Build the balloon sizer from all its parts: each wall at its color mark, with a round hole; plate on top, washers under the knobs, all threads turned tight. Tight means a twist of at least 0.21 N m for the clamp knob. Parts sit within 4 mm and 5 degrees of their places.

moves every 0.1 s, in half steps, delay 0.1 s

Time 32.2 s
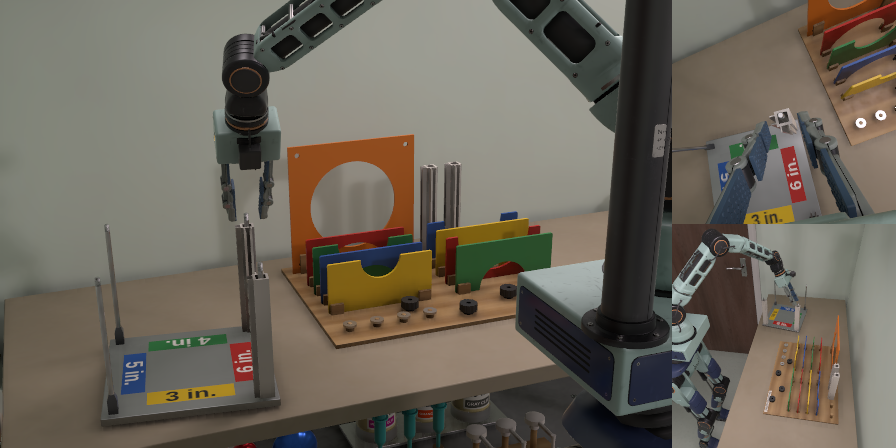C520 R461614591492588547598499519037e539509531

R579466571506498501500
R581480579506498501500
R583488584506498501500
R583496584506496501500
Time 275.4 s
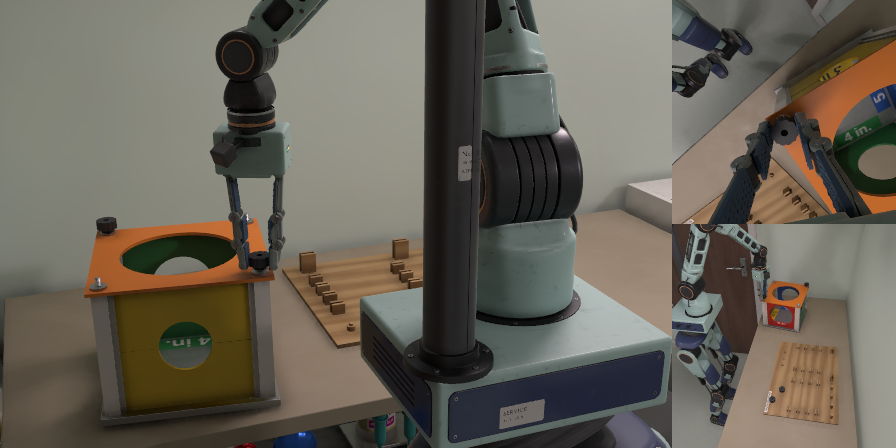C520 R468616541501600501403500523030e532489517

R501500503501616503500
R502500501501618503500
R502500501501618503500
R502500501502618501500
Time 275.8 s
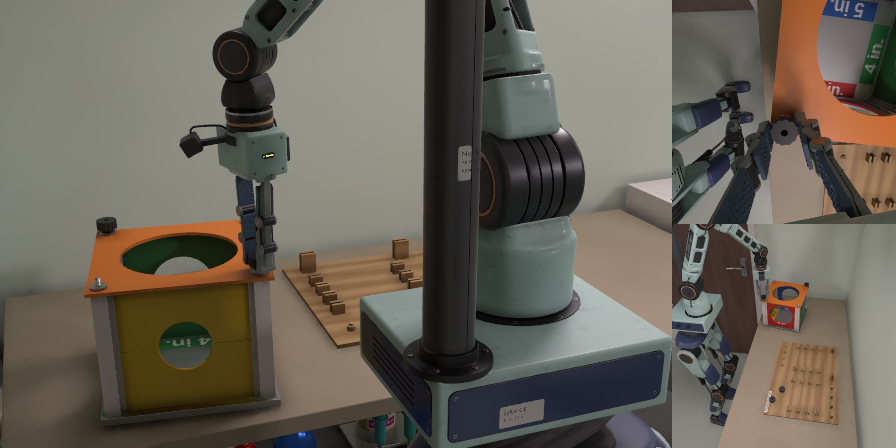C520 R468616541501600500456500590030e529489513

R503500499502618501500
R503500499504618502500
R504500497502618501500
R504500497502616501500
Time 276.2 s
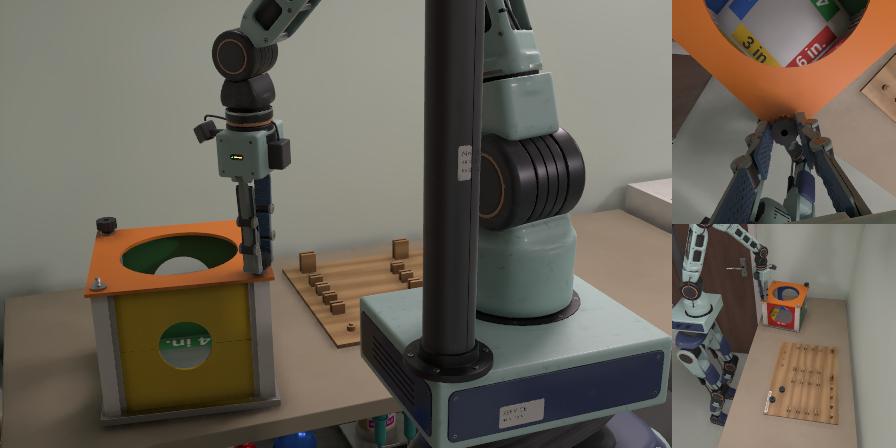C520 R468616541501600500542499591030e526488510

R504500497502618501500
R502500496502618501500
R502500496500618500500
R500500496500618500500
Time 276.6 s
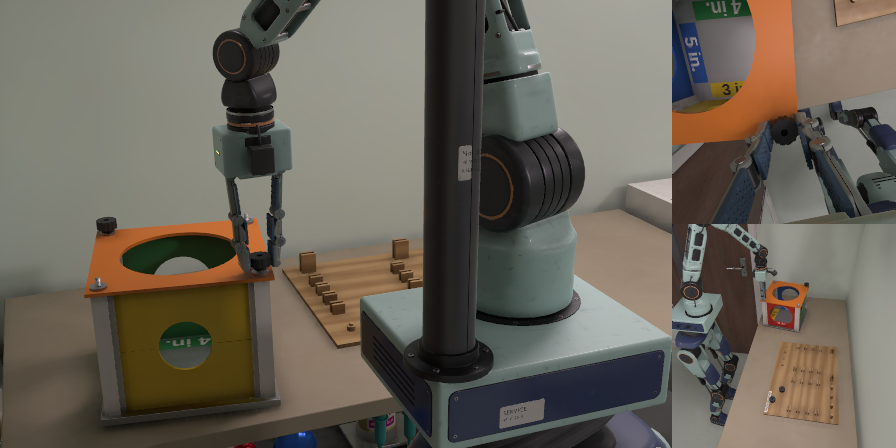C520 R468616542501600501597499525030e524488507

R500500496500618500500
R500500496499616502500
R498500495499616502500
R498500495499618502500
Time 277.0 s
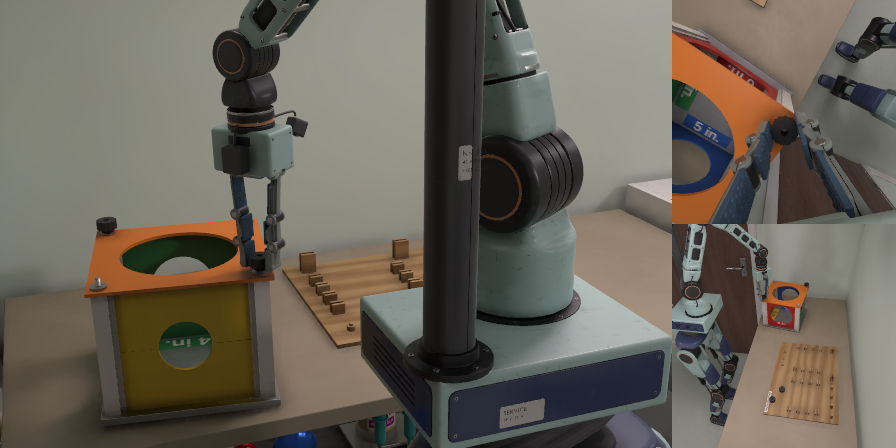C520 R469616542502600500581499441030e523488504

R498500495501616503500
R498500495501616503500
R497500496501616503500
R497500496501608503500
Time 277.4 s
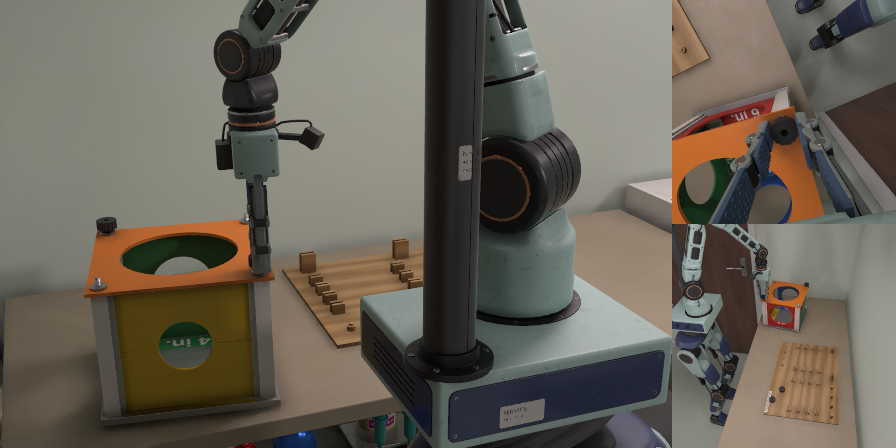C520 R469616541501600500505499400030e521487502

R497500496502568501500
R496500498502524501500
hold
R496500498502500501500
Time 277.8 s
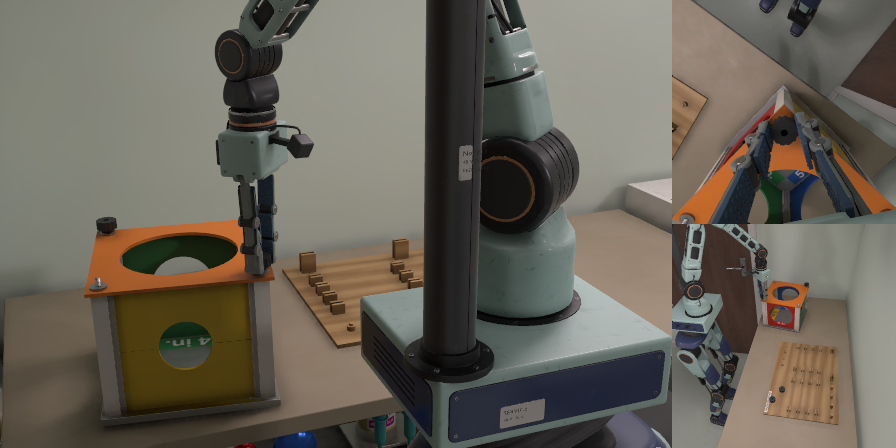C520 R469616541501600500464500407030e520487501

hold
R496500498502490501510
R496500498502450501500
R496498498500406500500
R500498500500386500500
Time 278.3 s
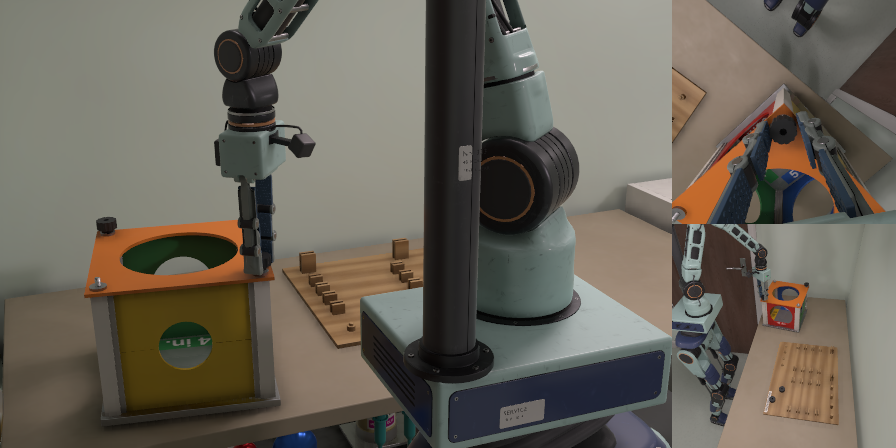C520 R468616541501600500479500402039e520487501

R502500501499382502500
R500500500499382502500
R500498500500382500500
R500498500500382500500
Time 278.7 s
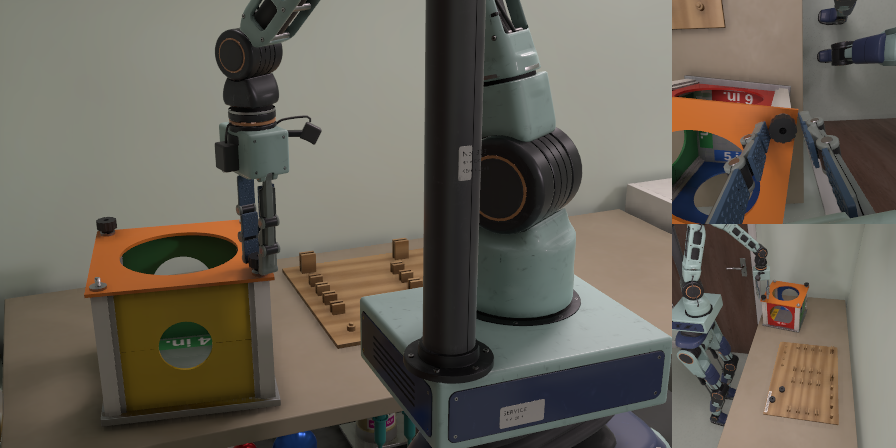C520 R468616541500600499561499421040e522487503

R500500500500384500500
R500500500500384500500
R500500500500384500500
R500500500500382500500
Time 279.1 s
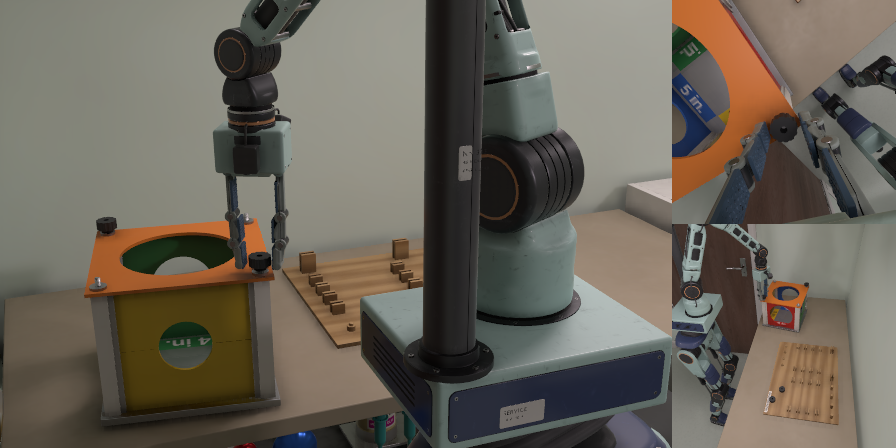C520 R468616541501600499600499497040e524487505

R499500502500382500500
R500500500500382500500
R500500500500382500500
R500500500498384499500e510502521
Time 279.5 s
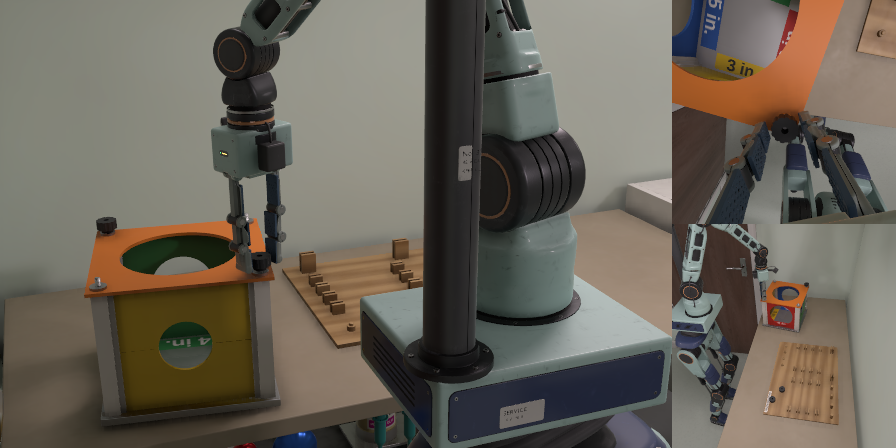C520 R468616541501600499565500576040e525488508

R502500501499384497500
R501500503500382500500
R500500500500382500500
R500500500500384500500
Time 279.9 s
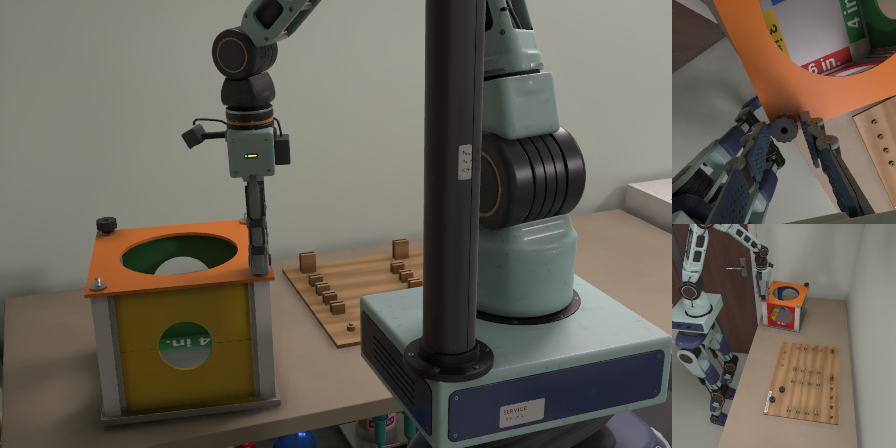C520 R468616541502600499482501598040e527488511

R500502500500384500500
R500500500500384500500
R500500500500382500500
R500500500500384500500e517508529
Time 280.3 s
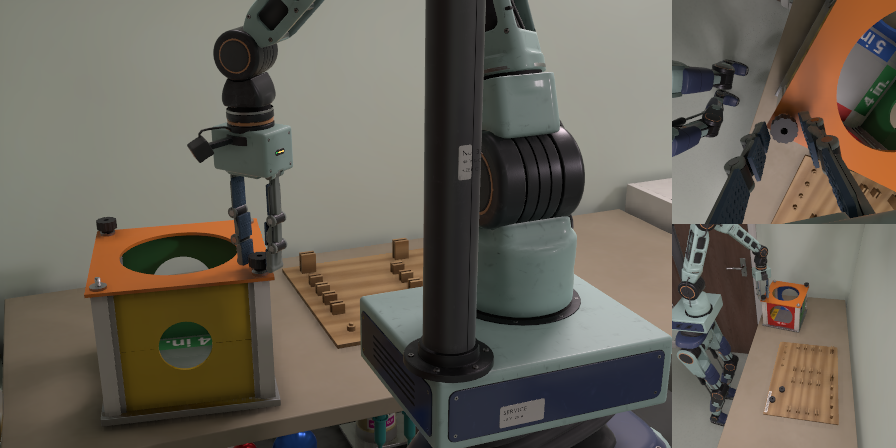C520 R468616541501600500413501549040e530489515

R500500500498382499500
R502500501498382499500
R500500500500382500500
R500500500500382500500
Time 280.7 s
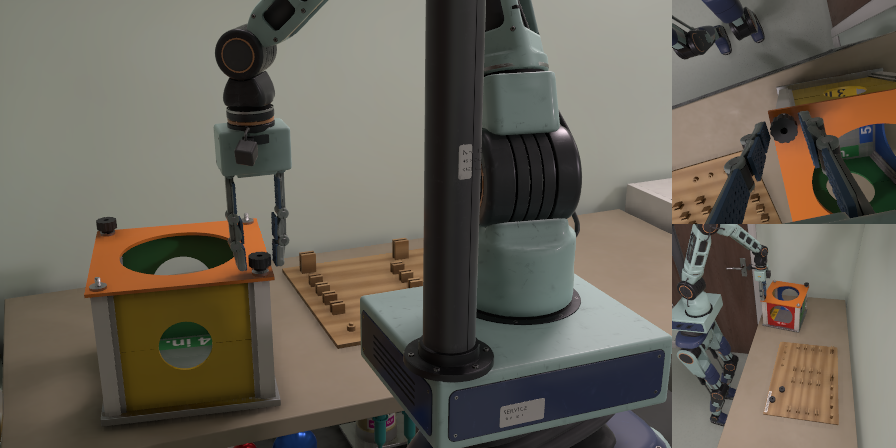C520 R468616541501600500407501463040e534491521

R500500500500400500460
R500502500500482500500
R500502500500568500500
R500500500500610500500
